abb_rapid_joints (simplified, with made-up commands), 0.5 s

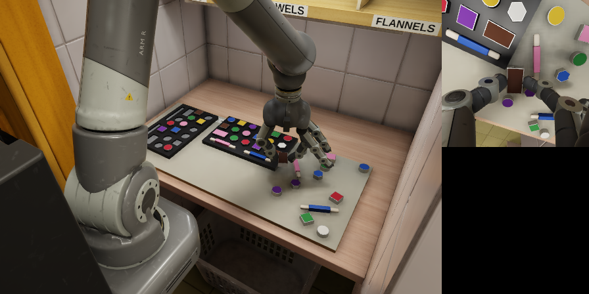R joints -14 20 -31 121 1 49 26, 493 -110 76, 1 -2 -100, 42 -91 2, 22, tips 0 -24 176, 30 113 166, 0 21 178, -30 113 167. Torso joints 727. Camera -145 -361 647, 64 45 -63, 55 -83 -4
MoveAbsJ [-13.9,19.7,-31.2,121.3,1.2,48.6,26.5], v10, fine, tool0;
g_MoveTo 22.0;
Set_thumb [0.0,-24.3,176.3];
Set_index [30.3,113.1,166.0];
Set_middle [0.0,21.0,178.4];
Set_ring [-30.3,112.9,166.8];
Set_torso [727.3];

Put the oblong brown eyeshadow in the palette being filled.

MoveAbsJ [-30.1,15.3,-30.6,127.0,-0.8,46.6,52.4], v300, fine, tool0;
g_MoveTo 7.3;
Set_thumb [0.0,-22.1,175.4];
Set_index [30.3,112.7,166.2];
Set_middle [0.0,17.7,177.4];
Set_ring [-30.3,118.4,161.8];
